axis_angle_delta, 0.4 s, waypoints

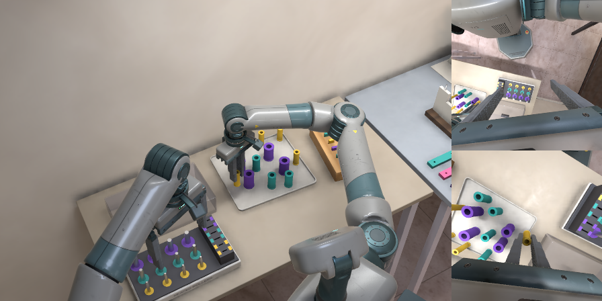R 598 -323 126, 0 0 -100, 7 100 0, 21. L 369 132 488, 0 0 -100, 0 100 0, 128. Base. Camera -198 573 1550, 46 -49 -74, -76 -65 -4

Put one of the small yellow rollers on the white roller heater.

right position: -0.8 9.5 3.9; rotation: -0.76 0.60 0.26 0.3; gripper: 0.0
left position: 0.1 0.1 0.0
base: 0.0 0.0 0.0
